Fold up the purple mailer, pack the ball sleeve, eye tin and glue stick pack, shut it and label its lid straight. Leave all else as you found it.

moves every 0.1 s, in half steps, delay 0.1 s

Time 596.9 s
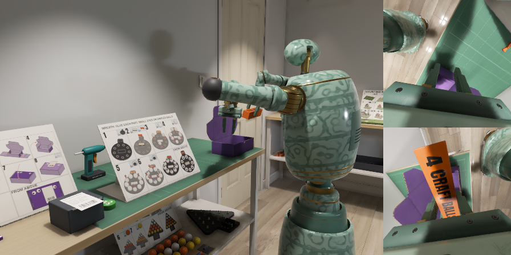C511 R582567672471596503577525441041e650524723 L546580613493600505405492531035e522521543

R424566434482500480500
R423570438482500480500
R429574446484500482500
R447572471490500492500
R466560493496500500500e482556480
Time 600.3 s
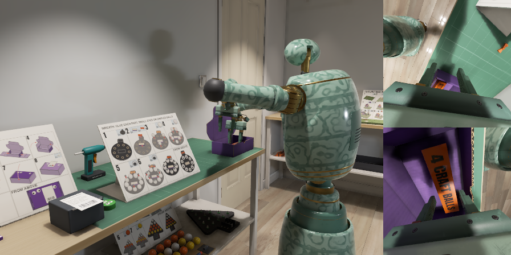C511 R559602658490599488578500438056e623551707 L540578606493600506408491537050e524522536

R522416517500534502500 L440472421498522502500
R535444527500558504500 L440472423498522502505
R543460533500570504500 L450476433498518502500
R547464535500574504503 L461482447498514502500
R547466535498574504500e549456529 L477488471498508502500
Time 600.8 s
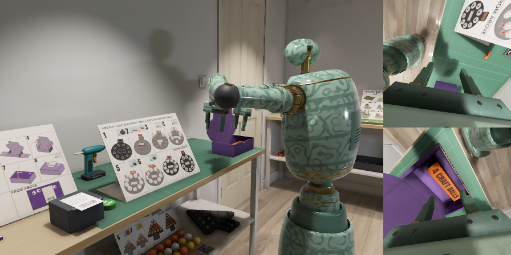C511 R567584664482598494544503410062e630534714 L525571587493600506416491554064e533526513

R549466537498574504500e547458523
R549466539500574504500
R551464537500574504505 L502500500
R551464535500574504500 L502500498500500500500
R549464537500572504500
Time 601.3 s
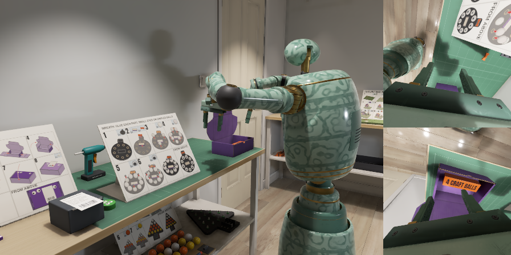C511 R580575673477597507477502403067e643521720 L523570585493600506418491556064e534527510

R543470533500562502500
R533478525500548502500
R520488512500526502500
R508494504500508500500
hold
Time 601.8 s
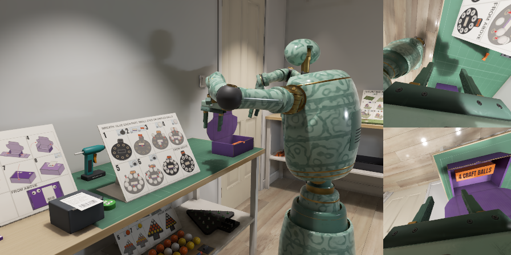C511 R589569680479596516439500421067e652510721 L523570585493600506418491556064e534527510

R500500500
hold
hold
hold
L502498500
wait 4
B500503500
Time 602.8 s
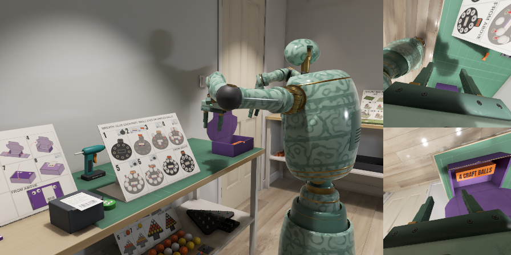C511 R589569680479596516439500421067e652510720 L524570585493600506418491556064e534527510

B500507500
B500511500
B500515500
B500519501
B500523501
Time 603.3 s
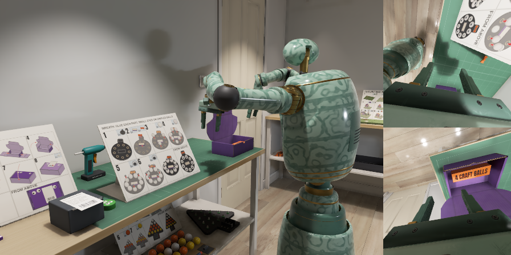C511 R585569675479596516439500421067e650510717 L520570580493600506418491556064e531527507

B500527501
B500530501
B500533501
B500536501
B500539501
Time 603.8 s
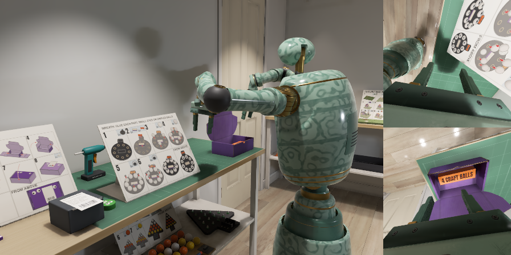C511 R575569663479596516439500421067e640510705 L510570567493600506417491556064e523527494

B500542501
B500545501
B500548501
B500551501
B501553502
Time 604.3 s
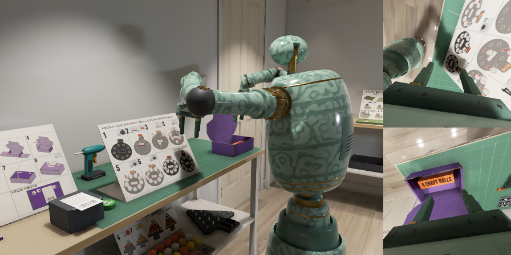C511 R560569643479596516439500420067e625510686 L496570548493600506417491555064e508527475

B501554502
B500556502
B500558501
B500559501
B500560502
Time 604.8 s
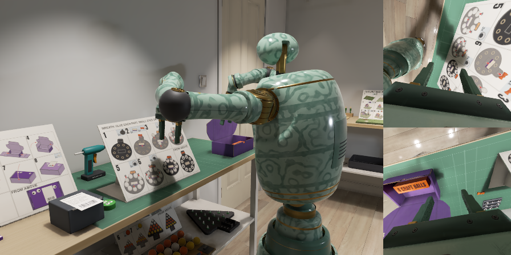C511 R541569619479596516440500420067e605510663 L477570523492600506417491555064e490527451

B500562502
B500562502
B500562502
B500562502
B500562501
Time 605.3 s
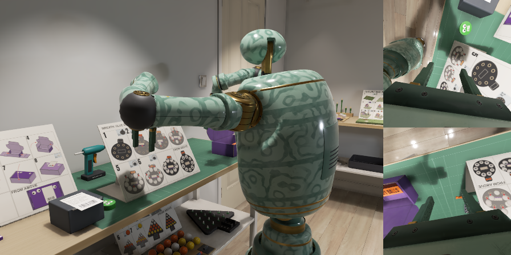C511 R519569591479596516440500420067e584510636 L456570495492600506416491554064e471527424

B500562501
B500562502
B500560502
B500559502
B500558502
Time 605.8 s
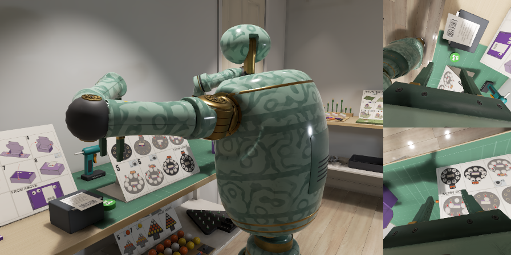C511 R499569564479596516441500419067e563510609 L436570467492600506416491554064e451527396

B500556501
B500554501
B500553502
B500551502
B501548501
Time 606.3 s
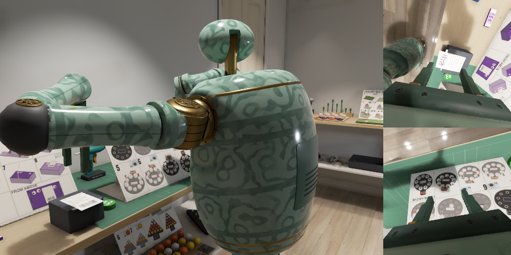C511 R481569540479596515441500419067e545510585 L419570443492600506416491553064e434527371

B501545501
B500542501
B500540501
B500537501
B500533501
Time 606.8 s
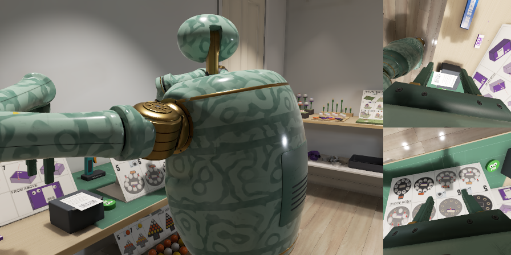C511 R466569520479596515442500419067e530510565 L405570423492600506416491553064e419527351

B500530501
B500526501
B500522501
B500519501
B500516500
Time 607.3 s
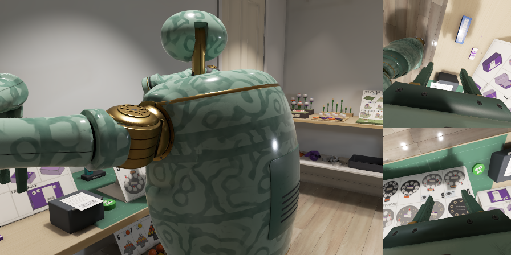C511 R457569508479596515442500419067e520510553 L396570411492600506415491553064e411527338

B500512500
B500507500
B500503500
hold
hold
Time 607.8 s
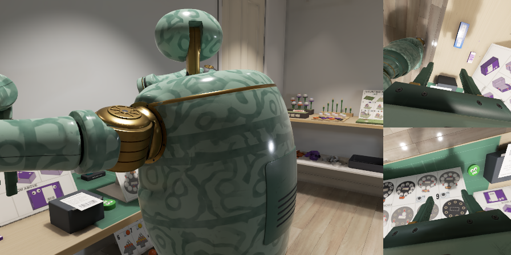C511 R455569505479596515442500419067e517510548 L394570407492600506415491553064e407527333

hold
R483500478 L472500489498500498500
R463500457 L442500481496502494500
R443502439500502500500 L417506472494502492500
R436502428500502500500 L407516468492502492500
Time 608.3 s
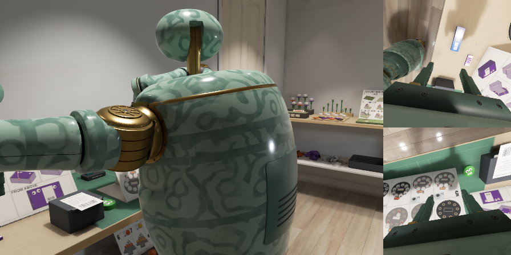C511 R449569499479597515442500419067e511508545 L385570405496600504416494553064e407527334

R434512426500502500500 L423548472494502494500
R438524430 L448580481
R453552449e435538460 L472600489e500516498
R469578469 L492602496500500502500e500526500
R484596490 L500588500e498530502
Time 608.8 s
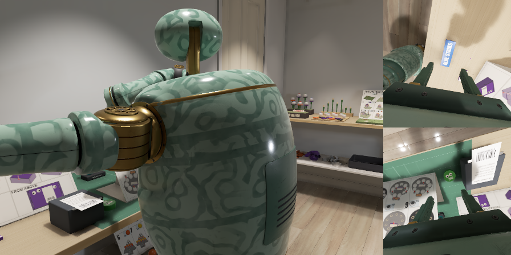C511 R434578482480597516441501419067e489509531 L370589399500600500416500554064e405531336

R494598500 L502572500
R498584502 L502538500
R500564502 L502512500
R502536502
hold
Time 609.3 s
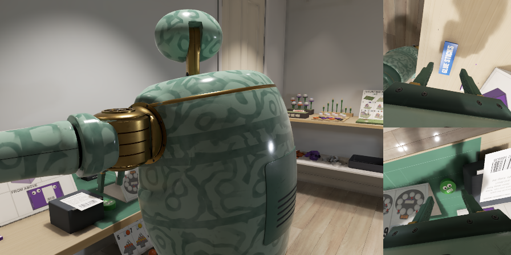C511 R432600482480597515441500419067e483525530 L370601399500600500416500554064e405536336

hold
hold
R494520502 L502520498
R488542504 L502542498
R486554506 L500554498
R486554506 L500554498500500500500
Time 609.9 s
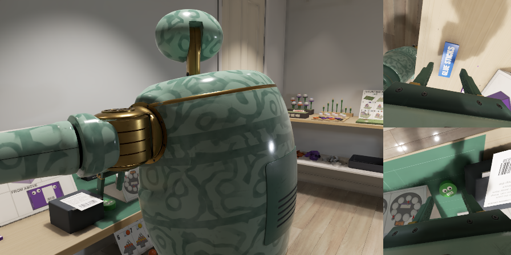C511 R430605482479597515441500419067e482530530 L371606399500600500416500554064e405537337

R490544506 L502544500
R494532504 L502532500
R498516502 L500516500
hold
L502500498
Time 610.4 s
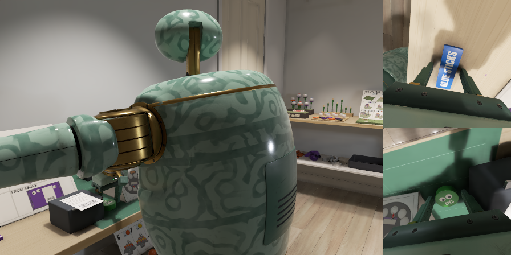C511 R428615483480597515441500419067e481538529 L370616399500600500416500554064e404540338

R500498502500500500481 L502500498500500500469
hold
R500500500
hold
hold
hold
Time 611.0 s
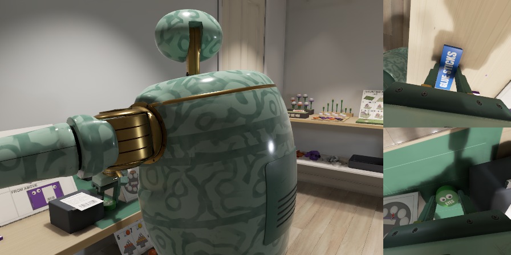C511 R428615484479597515441500419052e481538529 L370617399500600500416500554037e404540338

hold
hold
R500500498
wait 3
R502470500 L500468500
R500434500 L500436500500500502500
R502406498 L502410502502502502500
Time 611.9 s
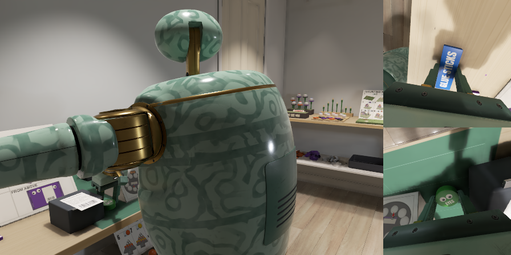C511 R427613484479597515441500419052e481537529 L370614399500600500416500554037e404540338

R502392498 L502396502502502502500
R500386498500500500500 L500390500
R502386502 L502390502500502502500
R516390512 L510392508502502502500e498468504
R531400525 L522398519e496466508
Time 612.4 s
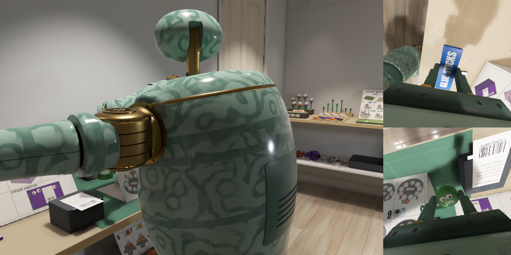C511 R428585483479597515441500419052e485517530 L370587399497600501417497556037e406533335

R557432543 L545422539502502502500
R579464560e581484556 L567452556
R588486570 L580476566500502502500
R590496572500498498500 L584492570502502502500
R592502570 L586498570
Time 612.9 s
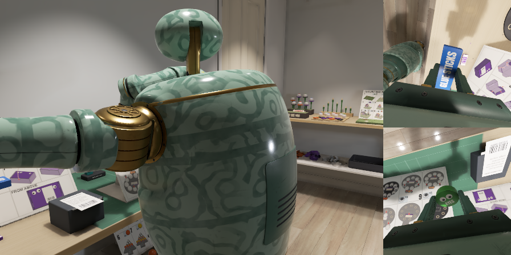C511 R444569496478596515441499419052e504508542 L384570410494600503418494557037e404526339

R590502568 L586498570502502500500
R577500560 L586500570502502500500
R559500545 L584500570502502500500
R533502525 L573500558502502500500
R512502508 L557500543
